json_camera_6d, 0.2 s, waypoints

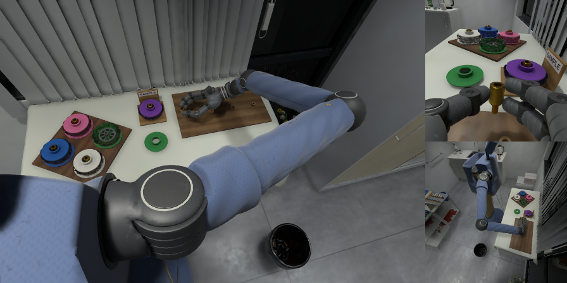R -128 -152 1144, -92 36 13, -27 -84 48, 17, tips 0 -19 177, 15 20 178, -15 20 178. Base. Camera 1908, 7 -51 -86
{"arm": {"position": [-0.128, -0.152, 1.144], "rotation": [-0.279, -0.405, -0.871, -0.266, -0.839, 0.475], "gripper": 0.017, "thumb": [0.000, -0.019, 0.177], "index": [0.015, 0.020, 0.178], "middle": [-0.015, 0.020, 0.178]}, "base": [0.000, 0.000, 0.000]}

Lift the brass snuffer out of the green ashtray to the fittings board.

{"arm": {"position": [-0.116, -0.164, 1.154], "rotation": [-0.201, -0.467, -0.861, -0.111, -0.863, 0.493], "gripper": 0.002, "thumb": [0.000, -0.013, 0.174], "index": [0.015, 0.015, 0.177], "middle": [-0.015, 0.015, 0.177]}, "base": [0.000, 0.000, 0.000]}
